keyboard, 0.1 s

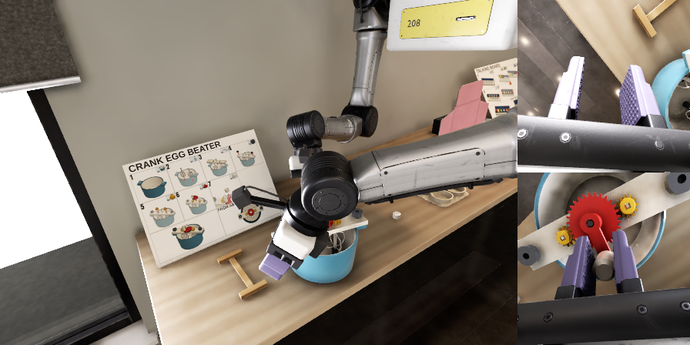R 91 376 604, -1 88 -48, -100 0 2, 20. L -9 347 372, -47 87 16, 32 0 95, 38. Base. Camera 555, -5 44 90, 99 11 0

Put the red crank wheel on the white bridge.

R> f2 x20
